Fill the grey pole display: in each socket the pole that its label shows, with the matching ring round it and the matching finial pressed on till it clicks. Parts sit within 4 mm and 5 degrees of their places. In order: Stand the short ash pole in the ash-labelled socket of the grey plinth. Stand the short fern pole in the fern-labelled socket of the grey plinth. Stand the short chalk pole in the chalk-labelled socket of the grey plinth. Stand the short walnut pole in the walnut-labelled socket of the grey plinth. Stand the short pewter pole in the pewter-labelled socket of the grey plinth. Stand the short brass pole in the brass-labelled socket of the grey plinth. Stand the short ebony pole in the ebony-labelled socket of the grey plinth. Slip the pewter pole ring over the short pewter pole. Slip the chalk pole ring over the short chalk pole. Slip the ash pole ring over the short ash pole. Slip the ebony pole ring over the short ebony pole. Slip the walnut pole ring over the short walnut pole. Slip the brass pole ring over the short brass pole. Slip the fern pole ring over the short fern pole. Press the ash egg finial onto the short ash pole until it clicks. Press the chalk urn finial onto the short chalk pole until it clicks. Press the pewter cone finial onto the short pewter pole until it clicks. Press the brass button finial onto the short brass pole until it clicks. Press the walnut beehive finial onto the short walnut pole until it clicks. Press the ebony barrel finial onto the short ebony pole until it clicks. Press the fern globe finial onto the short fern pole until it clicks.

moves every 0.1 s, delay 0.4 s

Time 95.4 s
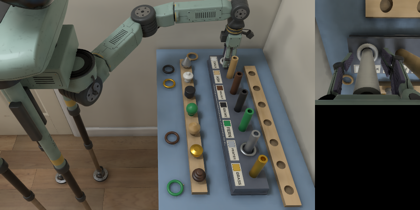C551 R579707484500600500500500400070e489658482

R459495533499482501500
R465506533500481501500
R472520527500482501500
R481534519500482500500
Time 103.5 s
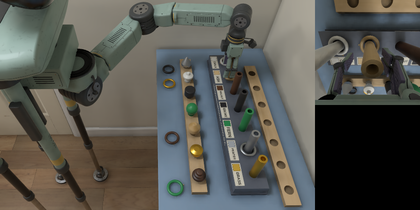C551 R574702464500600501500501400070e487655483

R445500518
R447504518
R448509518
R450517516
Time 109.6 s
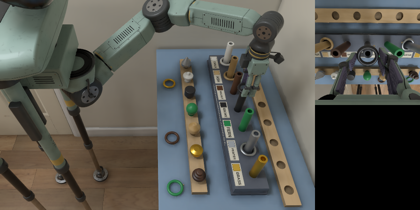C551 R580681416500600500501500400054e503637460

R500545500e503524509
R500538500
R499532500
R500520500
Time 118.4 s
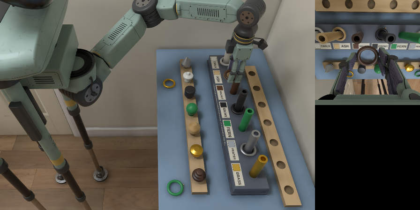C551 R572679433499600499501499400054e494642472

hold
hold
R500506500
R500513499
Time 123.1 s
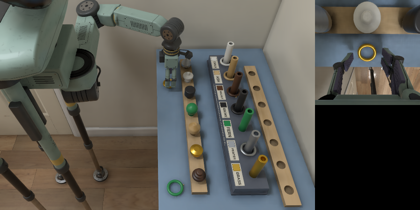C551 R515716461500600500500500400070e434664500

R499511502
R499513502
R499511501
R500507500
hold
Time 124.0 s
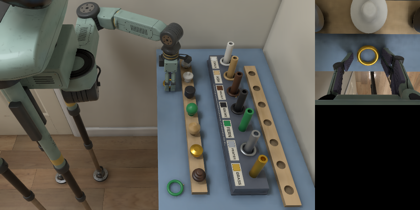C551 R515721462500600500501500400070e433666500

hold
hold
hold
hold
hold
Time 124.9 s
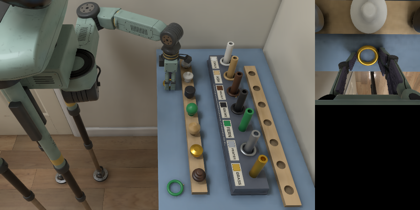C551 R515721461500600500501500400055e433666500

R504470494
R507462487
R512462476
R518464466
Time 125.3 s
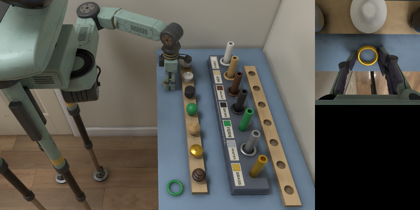C551 R515720461500600500501500400054e433666500

R522472458
R524478454
R525483450e551484486
R525488451
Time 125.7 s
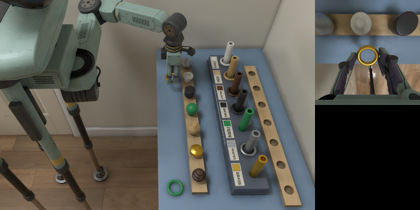C551 R518706456500600500501500400054e439658499

R526490449
R527490449
R526489450
R526489449
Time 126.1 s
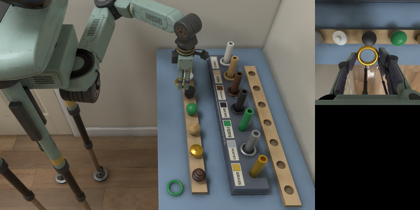C551 R527696437500600500501500400054e458649494

R527490449
R527490449
R526490450
R526490450
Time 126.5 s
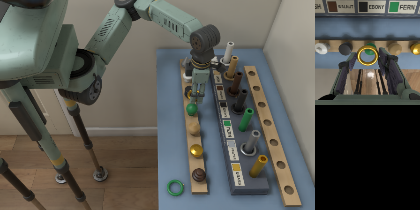C551 R538692416499600500501500400054e479642484

R527490450
R528490451
R529489451
R531489451
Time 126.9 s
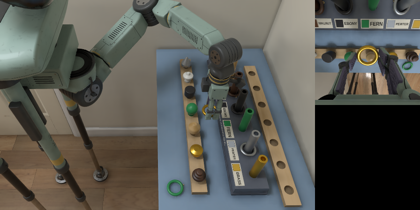C551 R548687395499600500501500400054e496637468

R533490453
R535491457
R536493461
R534497467
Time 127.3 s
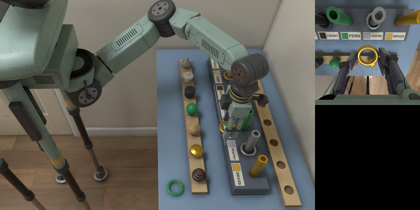C551 R558684377499600500501500400054e510635448

R524503478
R515508488
R507507497
hold
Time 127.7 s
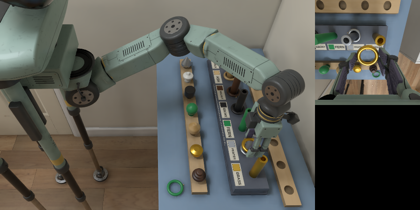C551 R573679355499600500501500400054e518636424

R500500501
hold
R500501500
R500506501
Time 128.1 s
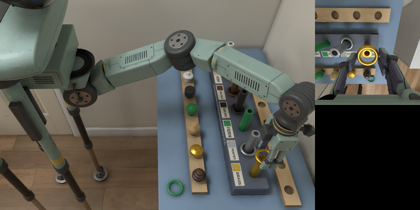C551 R580681349500600500501500400054e520638414

R500513502
R500525502
R500536500
R500543499
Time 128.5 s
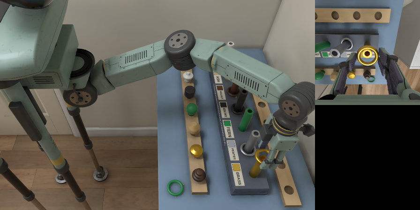C551 R580681349500600500501500400054e520638414

R500543500
R500538501
R500530500
R500521500
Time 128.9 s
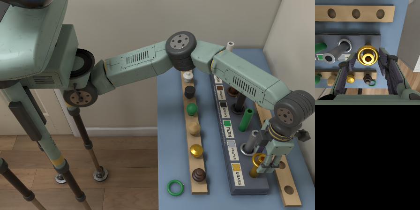C551 R580691349500600500501500400054e522642417

R500512500
R500505500
hold
hold
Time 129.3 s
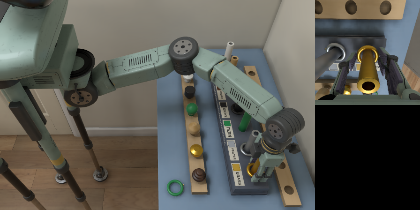C551 R580705349500600500501500400054e524649419

hold
R500500500500500500515
hold
hold
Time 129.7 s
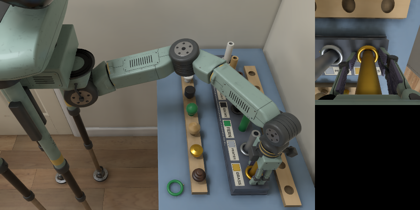C551 R580710349500600500501500400054e524651420

hold
hold
hold
hold
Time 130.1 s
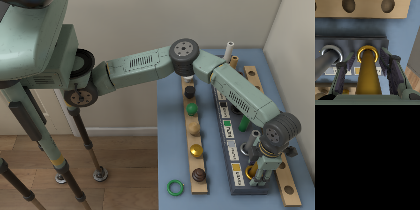C551 R580710349500600500501500400066e524651420

hold
R495495500
R488491499
R474487497
R462487495
R453488494e493488518
R450489493e493490516
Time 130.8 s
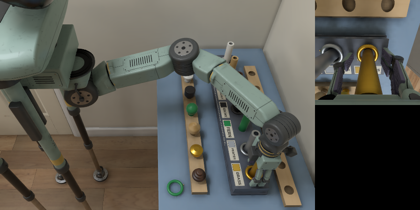C551 R579709349500600500501500400070e524650420

R449490493
R448491494
R448493494
R448496493e500504506
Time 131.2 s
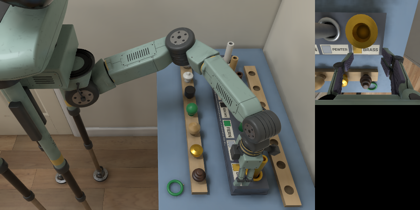C551 R565704348501600500501500400069e521645427

R449500493e503510504
R453506494e502506501
R458513495e501502499
R466520496e502504497
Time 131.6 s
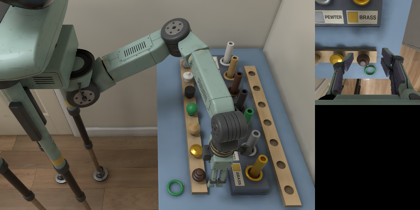C551 R541700345501600500501500400069e518640432

R475528497e504510497
R483531498
R491526498
R496517499
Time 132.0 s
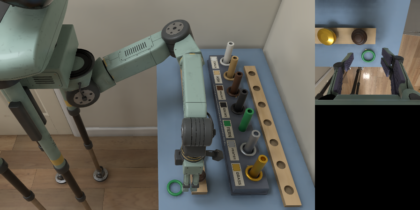C551 R523704343501600500501500400069e519642433

R499508500
hold
hold
R498506500
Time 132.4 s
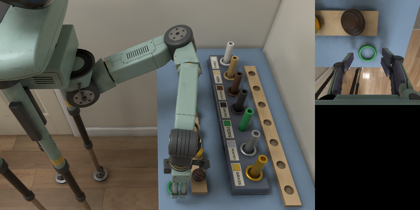C551 R517715342500600500501500400069e520646432

R497512500
R497514500
R499511500
hold
R500502500
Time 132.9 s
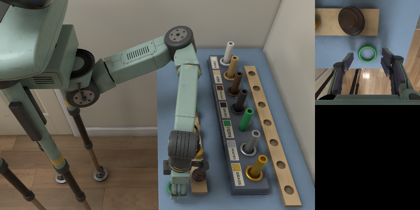C551 R516717342500600500501500400069e521648432

hold
R500500500500500500475
hold
hold
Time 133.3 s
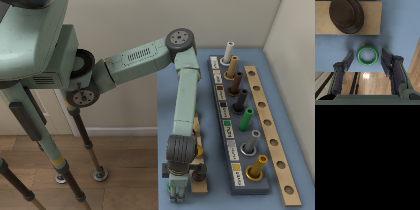C551 R516721342500600500501500400070e521650432

hold
hold
hold
hold
hold
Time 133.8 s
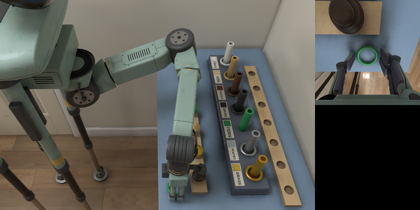C551 R516721342500600500501500400058e521650432

hold
hold
R501493500
R501484501
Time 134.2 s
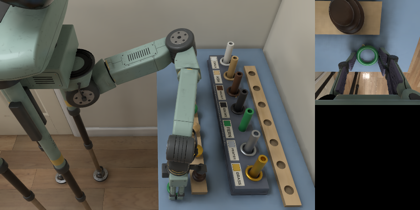C551 R516721342500600500501500400055e521650432

R503470503
R507459506
R513456511
R520457516
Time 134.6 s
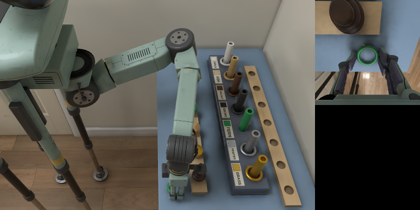C551 R516720342500600500500500400054e521649432

R527462521
R532468526e491495518
R536475530e492500519
R539480532
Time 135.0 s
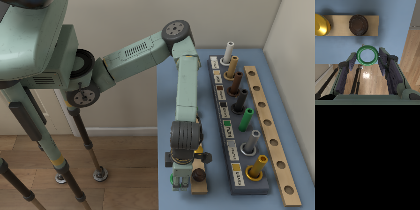C551 R519706344500600500501500400054e518643435

R540485533
R540488533
R541489534
R541489534
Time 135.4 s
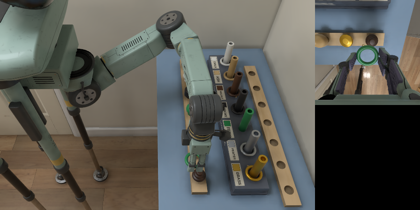C551 R529693353500600500500500400054e514640443

R541489534
R541490534
R541491533
R540491533
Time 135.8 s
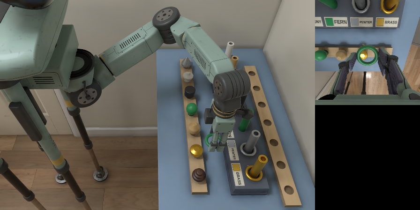C551 R548686368499600500500500400054e511641449

R538493531
R533497527
R524502518
R514505510
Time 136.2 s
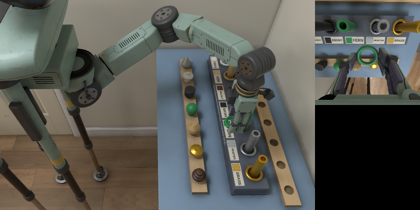C551 R565682382499600499501499400054e511641451

R506504504
R502501501
hold
hold
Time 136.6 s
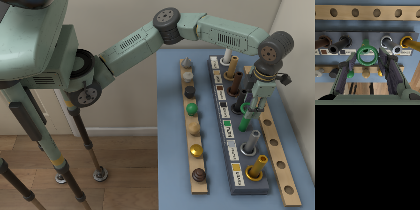C551 R579680393499600499501499400054e512642449

hold
R500505499
R500513499
R500526500
R500536501
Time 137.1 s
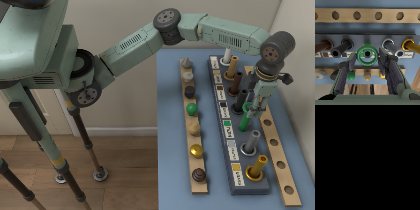C551 R580681394500600500501500400054e512642449

R500543500
R500544500
R499539500
R499530500
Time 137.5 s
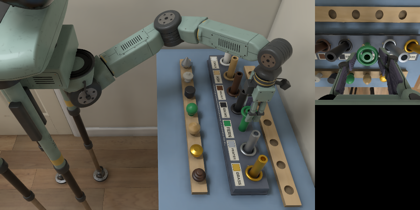C551 R580688394500600500501500400054e513645450

R499521500
R500513500
hold
R500502500
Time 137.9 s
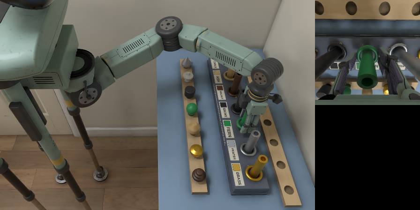C551 R580705394500600500501500400054e513653454

hold
hold
R500500500500500500515
hold
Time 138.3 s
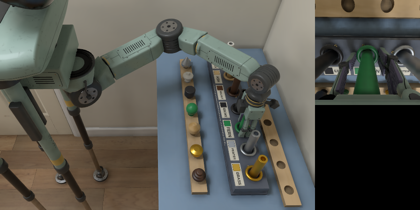C551 R580710394500600500501500400054e513656455

hold
hold
hold
hold
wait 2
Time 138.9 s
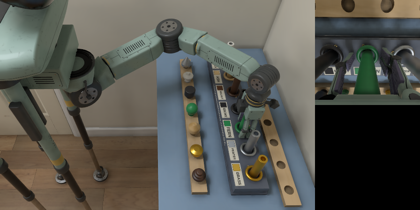C551 R580710394500600500501500400068e513656455

R495495500e499502503
R488489500e496497506
R475485500e490492513
R462483499500500500491e484490520
R453484499
R449486499
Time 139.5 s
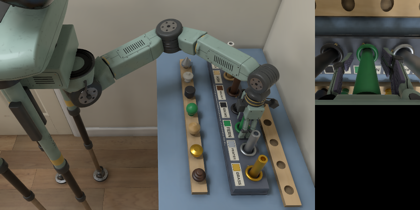C551 R579709394500600500501500400070e513656455

R448488500
R448490499
R451493499
R458496499
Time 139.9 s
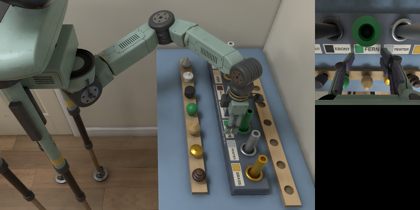C551 R563702394501600500501500400061e507653463

R470501500
R483504500
R493505500
hold
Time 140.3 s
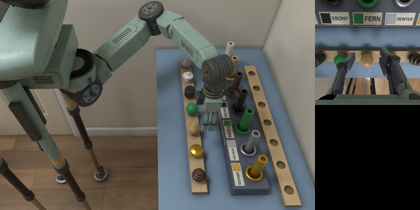C551 R542699394501600500501500400061e499649471

hold
hold
R499508500
R498517500
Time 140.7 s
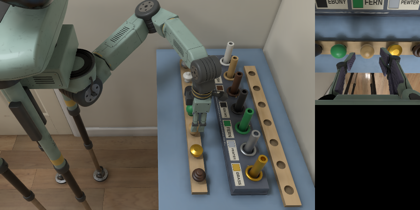C551 R536700394501600500501500400061e495649474

R498528501
R499531501
R499527500e502516503
R500517500
R500508500
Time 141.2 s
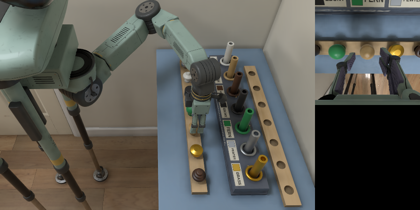C551 R535702394500600500501500400061e496650475

hold
hold
R500500500500500500470
hold
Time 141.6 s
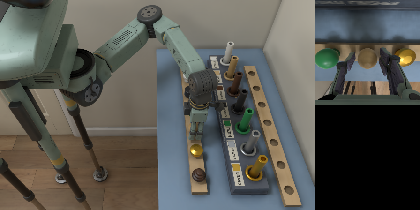C551 R535714394500600500501500400061e496656476

hold
hold
hold
hold
hold
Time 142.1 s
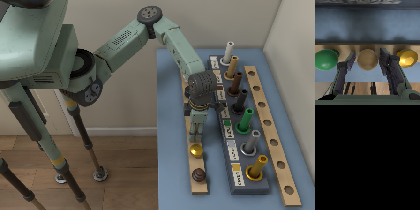C551 R535714394500600500501500400057e496656476

hold
hold
hold
hold
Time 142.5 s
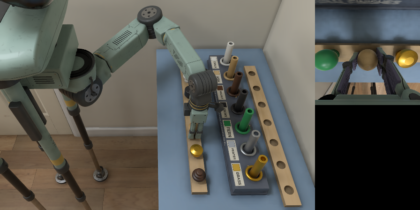C551 R535714394500600500501500400042e496656476

hold
R500492500
R500482500
R502469503
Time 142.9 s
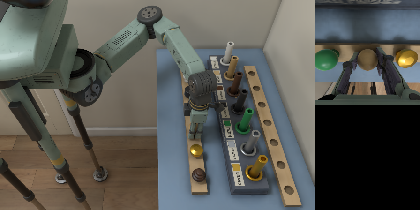C551 R535714394500600500501500400042e496656476

R505462509
R513460520
R519463531
R524470539
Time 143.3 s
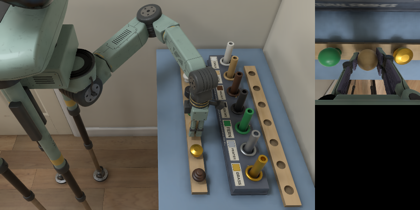C551 R535709394500600500501500400041e496654475

R527475543
R528480545
R528482546e488486503
R529484547e490484501
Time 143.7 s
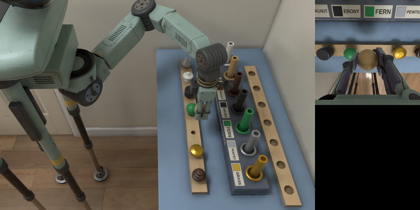C551 R541693403500600499501499400041e492648477

R529484547
R530485547
R529485547
R529485547
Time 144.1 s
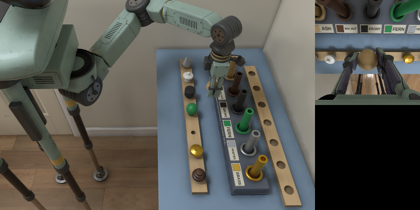C551 R553685422499600499501499400041e487645480

R529486547
R528490544
R525494539
R518499528
